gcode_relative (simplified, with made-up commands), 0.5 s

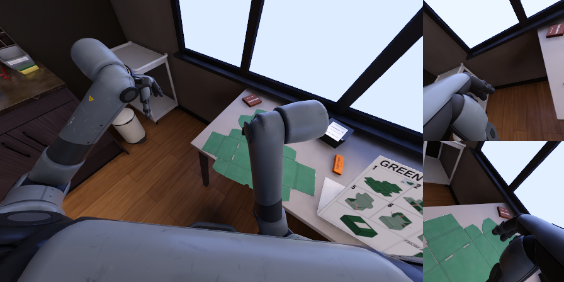R 421 -122 1029, 0 0 -100, 100 0 0, 96, tips 17 -13 122, 29 106 123, 6 107 125, -18 107 121. L 517 258 1071, 0 0 -100, -100 0 0, 96, tips 17 13 122, 29 -106 123, 6 -107 125, -18 -107 121. Base. Head 5 55. Camera 123 6 1417, 57 5 -82, 9 -100 0

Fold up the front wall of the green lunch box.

T1 G91 G1 X-0.2 Y0.7 Z-0.1
M100 (base) 0.3 0.0 -13.9
